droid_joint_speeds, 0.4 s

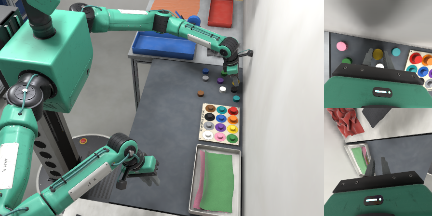R joints 71 75 -74 130 64 -77 -34, 512 -339 152, 42 0 -91, -91 -1 -42, 20. L joints 69 37 -67 68 61 -75 29, 792 317 60, 34 0 -94, 0 -100 0, 31. Torso joints 605. Base. Camera 637 -817 1092, -13 65 -75, 98 19 0

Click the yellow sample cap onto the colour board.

[0.00, 0.00, 0.00, 0.00, 0.00, 0.00, 0.00, 0.82, 0.09, -0.27, -0.11, 0.05, -0.08, -0.11, 0.32, 0.77, 0.001, 0.000, 0.000, 0.000]
